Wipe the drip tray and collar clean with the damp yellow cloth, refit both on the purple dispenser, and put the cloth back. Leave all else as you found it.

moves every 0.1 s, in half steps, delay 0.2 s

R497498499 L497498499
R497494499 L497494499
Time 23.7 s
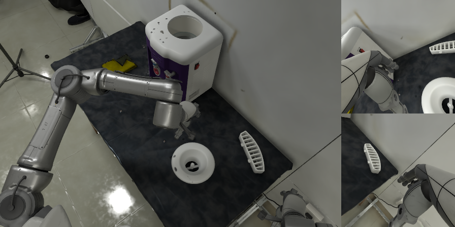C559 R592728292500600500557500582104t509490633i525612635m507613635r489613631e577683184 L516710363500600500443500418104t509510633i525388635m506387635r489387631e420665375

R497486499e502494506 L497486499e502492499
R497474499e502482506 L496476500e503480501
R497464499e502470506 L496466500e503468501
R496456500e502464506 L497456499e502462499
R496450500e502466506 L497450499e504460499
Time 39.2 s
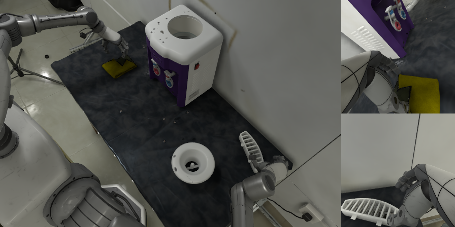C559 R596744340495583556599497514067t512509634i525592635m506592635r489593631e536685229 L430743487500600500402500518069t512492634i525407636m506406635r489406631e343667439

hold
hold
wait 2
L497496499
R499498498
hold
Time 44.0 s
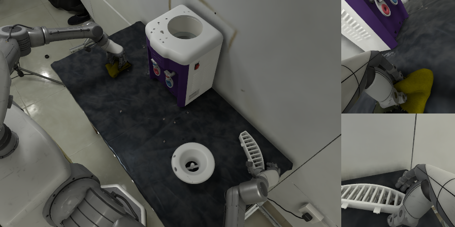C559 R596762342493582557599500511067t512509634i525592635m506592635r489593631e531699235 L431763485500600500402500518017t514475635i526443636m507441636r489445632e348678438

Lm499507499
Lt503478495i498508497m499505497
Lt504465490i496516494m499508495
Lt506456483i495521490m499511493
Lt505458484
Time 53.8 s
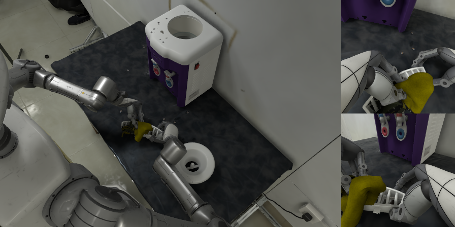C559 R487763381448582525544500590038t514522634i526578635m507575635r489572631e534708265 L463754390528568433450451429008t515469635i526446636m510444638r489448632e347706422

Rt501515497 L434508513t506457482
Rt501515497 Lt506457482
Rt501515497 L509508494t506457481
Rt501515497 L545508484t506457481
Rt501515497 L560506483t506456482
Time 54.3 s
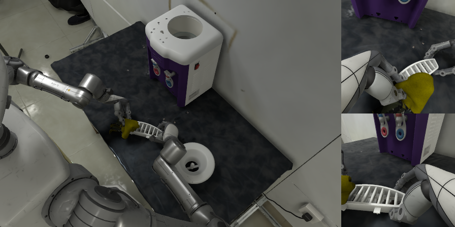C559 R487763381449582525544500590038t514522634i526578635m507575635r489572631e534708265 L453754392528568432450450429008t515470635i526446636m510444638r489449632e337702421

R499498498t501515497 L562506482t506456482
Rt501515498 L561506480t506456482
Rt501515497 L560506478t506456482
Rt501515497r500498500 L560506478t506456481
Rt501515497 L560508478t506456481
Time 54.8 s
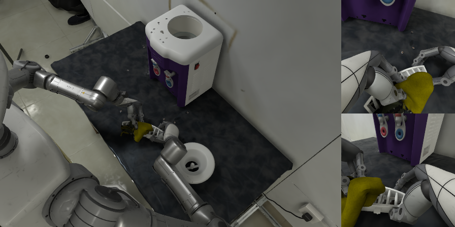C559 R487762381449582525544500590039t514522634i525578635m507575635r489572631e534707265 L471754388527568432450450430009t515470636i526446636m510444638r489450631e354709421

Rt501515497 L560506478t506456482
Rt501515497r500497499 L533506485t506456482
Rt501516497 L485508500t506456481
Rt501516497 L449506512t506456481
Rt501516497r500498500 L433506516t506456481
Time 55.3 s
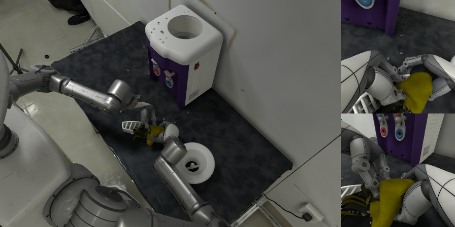C559 R487763381449582525544500590038t514522634i526578635m507575635r489572631e534708265 L479754385527568432450450429009t515470636i526446636m510444638r489450631e364712419

Rt501516497 L431508517t506456481
Rt501516497 L433508516t506456481
Rt501516497 L434508513t506456481
Rt501516497 L434508512t506456481
Rt501516497 L434508512t506456481
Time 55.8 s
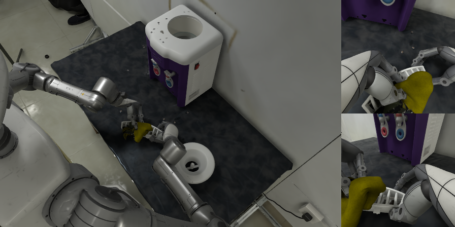C559 R487762381448582525544500590038t514522634i526577635m507575635r489571632e534708265 L462754389528568432450450429008t515469636i526446636m510444638r489448632e346708419

Rt501516497 L432508514t506456481
Rt501516497 L461508509t506456481
Rt501516497r500497499 L512508497t506456481
Rt501516497 L548508490t506456481
Rt501516497 L562506488t506456481
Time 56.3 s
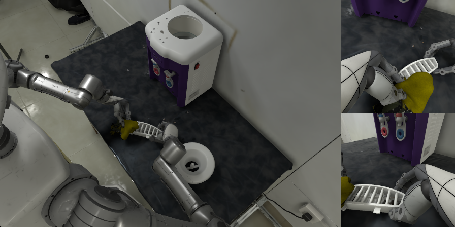C559 R487762381449582525544500590038t514522634i525577635m507575635r488571631e534708265 L454755391528568432450450429008t515470636i526446636m510444638r489449632e337705419

Rt501516497r500498499 L564508487t506456481
Rt501516497 L561506486t506456481
Rt501516497 L562504484t506456481
Rt501516497r500499500 L566506482t506456482
Rt501516497 L567504480t506456482
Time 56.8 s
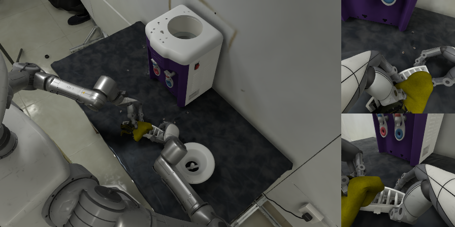C559 R488762381449582525544500590038t514522634i525578635m507575635r488572631e534707265 L469755389527568432450449430009t515470636i526446636m510445637r489453629e354710420

Rt501516497 L563506479t506456482
Rt501516497 L532506489t506456482
Rt501516497 L484506504t506456482
Rt501516497i499490498 L449506514t506456482
Rt501516497 L434508518t506456481
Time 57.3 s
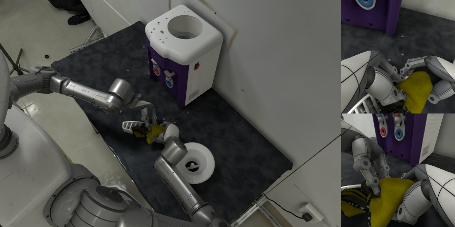C559 R488762381449582525544500590038t514522634i525578635m507575635r488572631e534708265 L479755387527568432450450429009t515470636i526446636m510444638r489454629e364713418

Rt501516497r500498500 L433508516t506456481
Rt501516497 L432508514t506456481
Rt501516497 L432510514t506456481
Rt501516497r500498499 L432510514t506456481
Rt501516497 L431510515t506456482
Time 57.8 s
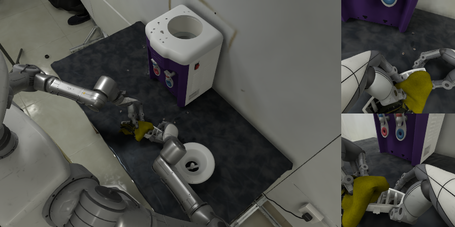C559 R487762381448582525544500590038t514522634i525577635m507575635r488571632e534708265 L463755391528568432450450429008t515470636i526446636m510444638r489449631e347710419

Rt501516497 L432508512t506456481
Rt501516497 L447510508t506456481
Rt501516497 L472510505t506456481
Rt501516497r501500500 Lt506456481
Rt501516497 Lt506456481
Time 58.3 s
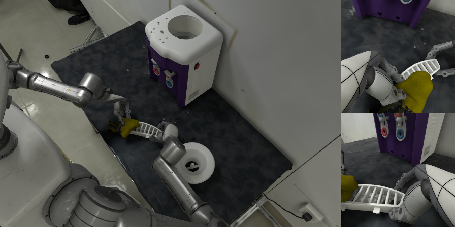C559 R486762381448582525544500590038t514522634i525577635m507575635r488570631e534708265 L450755394528568432450450429008t515470636i526446636m510444638r489450631e334704418

Rt501516497 Lt506456481
Rt501516497r500499500 Lt506456481
Rt501516497 Lt506456482
Rt501516497 Lt506456482
Rt501516497 L492490501t506456481
Rt501516497 L480474504t506456481
Rt501516497 L458466502t506456481
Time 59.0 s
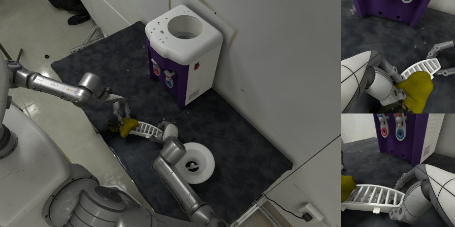C559 R487762381448582525544500590038t514522634i525577635m507575635r489571631e534708265 L449754394528568432450450429009t515470636i526446636m510444638r489449632e333703419

Rt501516497 L431460493t506456481
Rt501516497 L415462487t506456481
Rt501516497 L411470482501502502500t506456481
Rt501516497 L427480484t506456481e444422505
Rt501516497 L455488490t506456481e479402534
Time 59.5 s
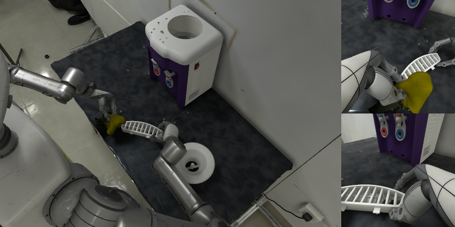C559 R487762381449582525544500590038t514522634i525577635m507575635r489571631e534708265 L431745393527569433450451429009t515470636i526446636m510444638r489448632e316691417

Rt501516497 L478494494498502501500t506456481e516384561
Rt501516497 L479494496t506456481e530374563
Rt501516497 L480494499498500501500t506456481e522412539
Rt501516497 Lt506456481e508464514
Rt501516497 Lt506456481
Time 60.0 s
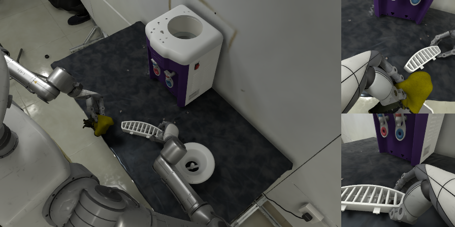C559 R487762382449582525544500590038t514522634i525577635m507575635r489571631e534708265 L423743391527569433450451429009t515470636i526446636m510444638r489448632e316664428

Rt501516497 Lt506456481
Rt501516497 Lt506456481
Rt501516497 Lt506456481
Rt501516497 L501500497t506456481
Rt501516497 L501500497t506456481
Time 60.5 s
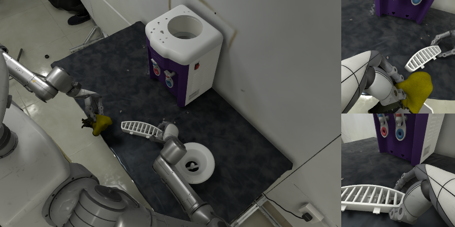C559 R487762382449582525544500590038t514522634i525577635m507575635r489571631e534708265 L423743391527569432450450429009t515470636i526446636m510444638r489448632e316663428

Rt502516497 L501500497t506456481
Rt502516497 Lt506456481
Rt502516497 Lt506456481
Rt502516497 Lt506456481
Lt506456481
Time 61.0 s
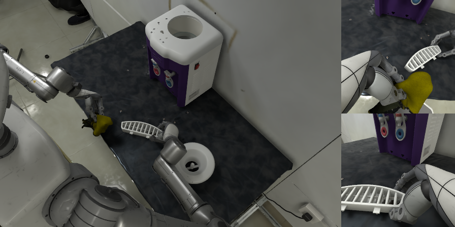C559 R487762382449582525544500590038t514522634i525577635m507575635r489571631e534708265 L423743391527569432450450429009t515470636i526446636m510444638r489448632e317664428

Lt506456481
Lt506456481
Lt506456481
Lt506456481
Lt506456481
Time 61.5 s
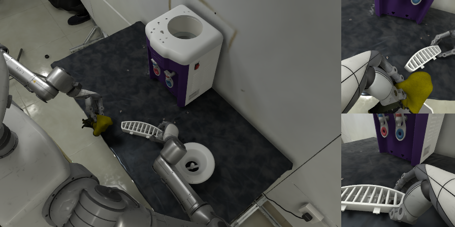C559 R487762381449582525544500590038t514522634i525577635m507575635r489571631e534708265 L423743391527569432450450429009t515470636i526446636m510444638r489448632e317664428

Lt506456481
Lt506456481
L512498497t506456481
L536500498t506456481
L564502503t506456481
L587502502t506456481
L589504501500498500500t506456481e585540529
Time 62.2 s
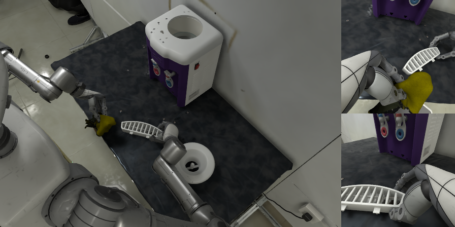C559 R487762381449582525544500590038t514522634i525577635m507575635r489571631e534708265 L431743391527569432450450430009t515470636i526446636m510444638r489448632e323668431

L573510499t506456481
L552518496t506456481
L535526495t506456481
L522532496t506456481
L516534496t506456481
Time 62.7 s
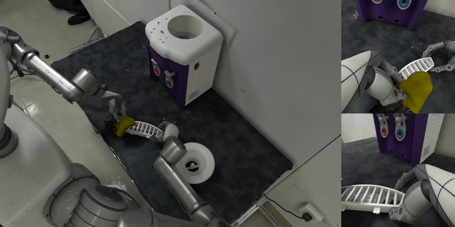C559 R487762381449582525544500590038t514522634i525577635m507575635r489571631e534708265 L449748391527568432450450430009t515470636i526446636m510444638r489448632e340678435

L511526496t506456481
L505512496t506456481
Lt506456481
Lt506456481
Lt506456481
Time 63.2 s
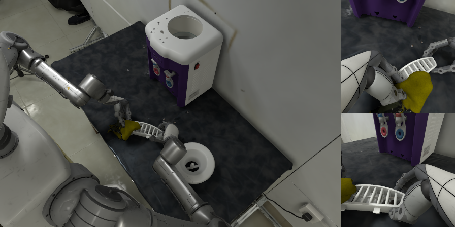C559 R487762381449582525544500590038t514522634i525577635m507575635r489571631e534708265 L451753391527569432450450429009t515470636i526446636m510444638r489448632e343684434

Lt506456481
L499502498t506456481
L499504498t506456481
L512504497t506456481
L537504496499500498500t506456481
L557504492t506456481
L565504489t506456481
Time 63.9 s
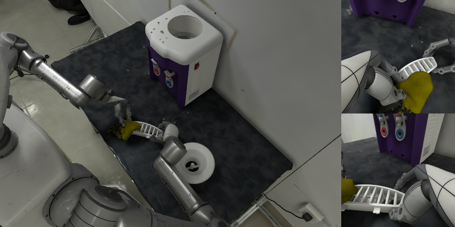C559 R487762381449582525544500590038t514522634i525577635m507575635r489571631e534708265 L454754391527568432450450429009t515470636i526446636m510444638r489449632e346685434

L563504485t506456481
L562504484t506456481
L538506487t506456481
L493506499t506456481
L455506507t506456481
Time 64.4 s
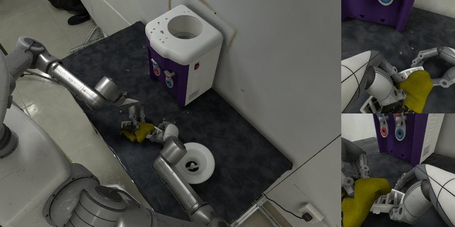C559 R487762381449582525544500590038t514522634i525577635m507575635r489571631e534708265 L470755388527568432449450430009t515470636i526446636m510444638r489450631e361691434

L438508512t506456481
L437510510t506456481
L437510510t506456481
L437510510t506456481
L438510512t506456481
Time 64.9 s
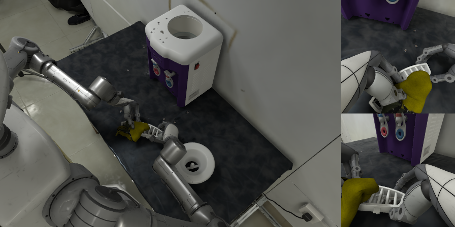C559 R487762381449582525544500590038t514522634i525577635m507575635r489571631e534708265 L459755390528568432449451429009t515470636i526446636m510444638r489451630e347688433

L459512506t506456481
L505512496t506456481
L544510491t506456481
L560508489t506456482
Rt501513497m500495498r500499500 L565508485t506456482
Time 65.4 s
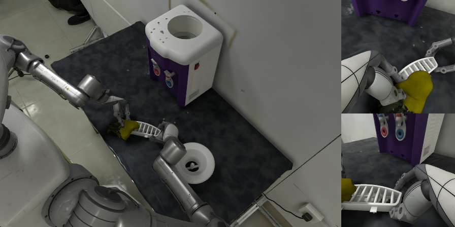C559 R487762381449582525544500590035t514524634i525577635m507575635r489570631e534708265 L452755392528568432449450430008t515470636i526446636m510444637r489452630e344687433

L563508485t506456482
L539508489t506456482r500501499
L489508500t506456481
L451508507t506456482
L435508509t506456481
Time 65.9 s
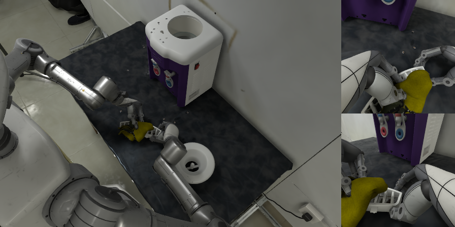C559 R487763381449582525544500590035t514524634i525576635m507575635r489569631e534708265 L466755390527568432449450430009t515470636i526446636m510444638r489453630e354691433

Rt501513498r500499500 L429510511t506456481
Rt501513498 L432510512t506456481
Rt501513497 L454510508t506456482
Rt501513497 L496510495t506456482
Rt501513497r500501500 L527512487t506456481
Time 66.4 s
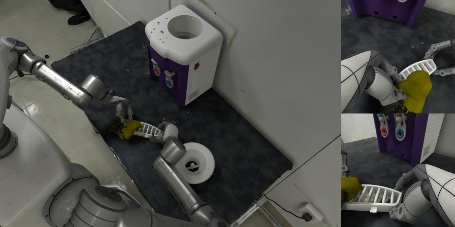C559 R487762381449582525544500590035t514524634i525576635m507574635r489568631e534708265 L450755393528568432449451429008t515470636i526446636m510444638r489452630e339686432

Rt501513497 L543510483t506456482
Rt501513497 L549510483t506456482
Rt501513497r500499500 L548508481t506456482
Rt501513497 L529510486t506456482
Rt501513497 L491508495t506456482
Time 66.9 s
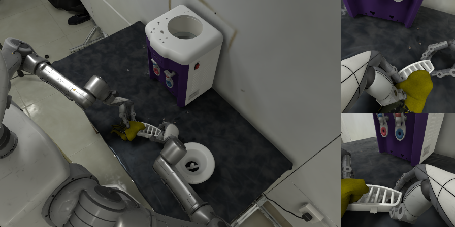C559 R487762381449582525544500590035t514524634i525576635m507574635r489569631e534708265 L459756390527568432449450430008t515470636i526446636m510445637r489454629e350691432

Rt501513497r500501500 L462510502t506456482
Rt501513497 L448510506t506456482
Rt500513497m499496499 L445510507t506456481
Rt500513497r500499500 L445512509t506456481
Rt500513497 L465512505t506456481
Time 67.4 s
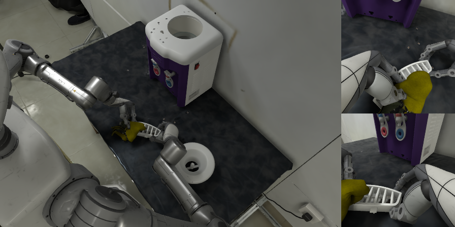C559 R487762381449582525544500590035t514524634i525576635m507574635r489569631e534708265 L454756391528568432449450430008t515470636i526446636m510444638r489453629e342689431

Rt500513497 L501510497t506456482
Rt500513497r500501500 L529512493t506456482
Rt500513497 L544510491t506456482r500499501
Rt500513498 L548510490t506456482
Rt500513497r500499500 L549508489t506456482
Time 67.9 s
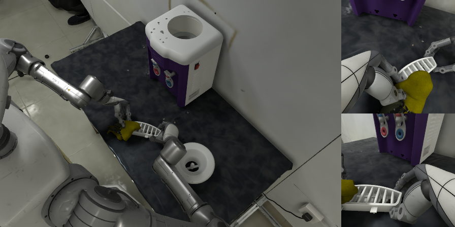C559 R487762381449582525544500590035t514524634i525576635m506574635r489569631e534708265 L454756391527568432449450430009t515470636i526446636m510444637r489454628e344690431

Rt500513497 L531508492t506456482
Rt500513497 L493508499t506456482
Rt499513497r500501500 L463510504t506456481
Rt499513497 L448510506t506456482
Rt499513497 L445510507t506456481
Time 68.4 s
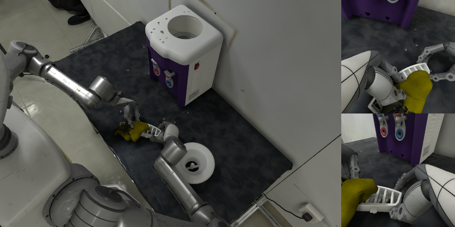C559 R487762381449582525544500590035t514524634i525576635m506574635r489568631e534708265 L460756390527568432449450430008t515470636i526446636m510444638r489454629e347692431

Rt499513497r500499500 L445510509t506456481
Rt499513497 L465510505t506456481
Rt499513497 L501512497t506456482
Rt499513497r500501500 L529512493t506456482
Rt499513497 L544510491t506456482
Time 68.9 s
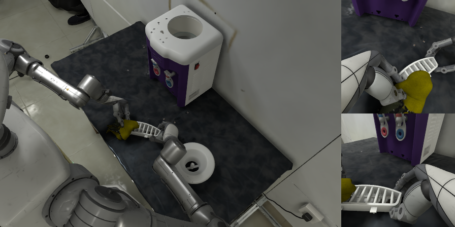C559 R487762381449582525544500590035t514524634i525576635m506574635r489568631e534708265 L450756392528568432449450430008t515470636i526446636m510445637r489454629e339689430

Rt499513497 L550510491t506456481
Rt499513497m501496499r500499500 L549508489t506456482
Rt498513497 L531508492t506456482
Rt498513497 L492508497t506456482
Rt498513497r500501500 L460510503500498500500t506456482
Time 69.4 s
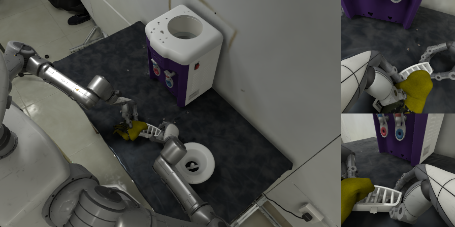C559 R487762381449582525544500590035t514524634i525576635m507575635r489569631e534708265 L462756391527568432449450430008t515470636i526446636m510445637r489454629e350693431

Rt498513497 L447510506t506456482
Rt498513497 L445510507t506456481
Rt498513498r500499500 L445512509t506456481
Rt498513498 Lt506456481
Rt498513498 L504512494t506456482
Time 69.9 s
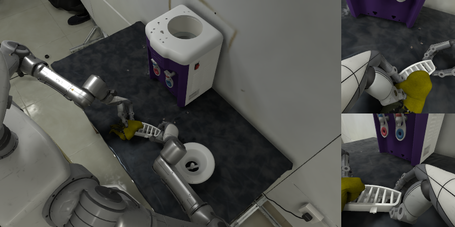C559 R487762381449582525544500590035t514524634i525576635m507575635r489569631e534708265 L452756392528568432449450430008t515470636i526446636m510444638r489453629e339690430

Rt498513497r500501500 L535512484t506456482
Rt498513497 L548510481t506456481
Rt498513497 L532510483t506456482
Rt498512497r500499500 L491510493t506456481
Rt498513497 L458510502t506456481
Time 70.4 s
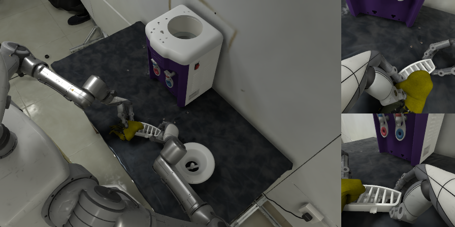C559 R487762381449582525544500590035t514524634i525576635m507575635r489569631e534707265 L457756390527568432450450430008t515470636i526446636m510445637r489454629e346693430

Rt498513497 L443510508t506456482
Rt498513497r500501500 L461510505t506456482
Rt498512497 L503512497t506456482
Rt498512497 L536512492t506456482
Rt498512497r500499500 L550510491t506456481
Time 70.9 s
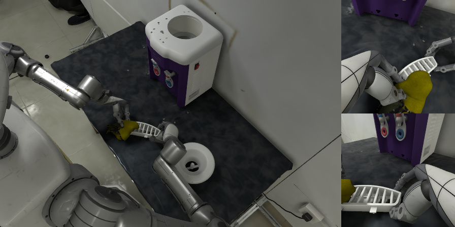C559 R487762381449582525544500590035t514524634i525576635m507575635r489569631e534708265 L450756392528568432449450430008t515470636i526446636m510445637r489454629e339691429

Rt498513498 L534510493t506456482
Rt498513498 L493508499t506456481
Rt498513498r500501500 L458510504t506456481
Rt498513497 L444510510t506456482
Rt498513497 L450510509t506456482
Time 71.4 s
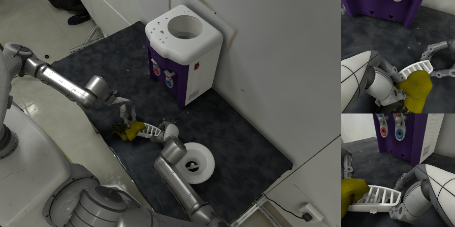C559 R487762381448582525544500590035t514524634i525576635m507575635r489568631e534708265 L455756391527568432450450430009t515470636i526446636m510444637r489454629e342692429

Rt498513497r500499500 L472510505t506456482
Rt498512497 Lt506456482
Rt497512497 L493512499t506456481
Rt497512497r500501500 Lt506456482
Rt498514497i499491498m499494499r500499500 Lt506456482
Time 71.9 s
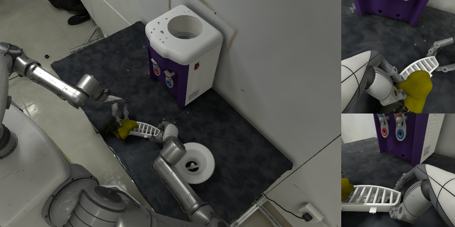C559 R487762381448582525544500590034t514525634i525576635m507575635r489568631e534708265 L448755393528568432450450430009t515470636i526446636m510444637r489454628e336690429

Rt498514497 Lt506456482
Rt498514497 Lt506456482
Rt498514497 Lt506456482
Rt498514497 Lt506456482
Rt497514497 Lt506456482
Rt497514497 Lt506456482
Rt497514497 L494492500t506456482
Rt497514497 L484478502t506456482
Rt497514497 L466468501t506456481
